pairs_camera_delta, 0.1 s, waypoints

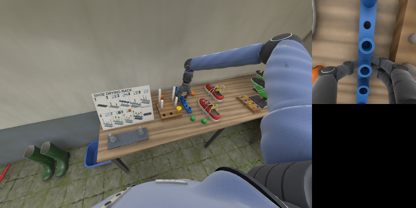R 260 -54 1037, 0 67 74, -96 20 -18, 29, tips 0 -25 175, 15 26 177, -15 26 178. Base. Head -10 47. Camera 763, 0 -67 -74

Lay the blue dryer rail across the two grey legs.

position x=+0 y=-39 z=-42 rotation rx=+0.1 ry=-0.3 rz=-0.4 grip=-14 thumb thumb_x=+0 thumb_y=+41 thumb_z=-22 index index_x=+0 index_y=-34 index_z=-15 middle middle_x=+0 middle_y=-35 middle_z=-15 | base forward=+0 left=+0 turn_left=+0.0 | head pan=+0.7 tilt=-0.6
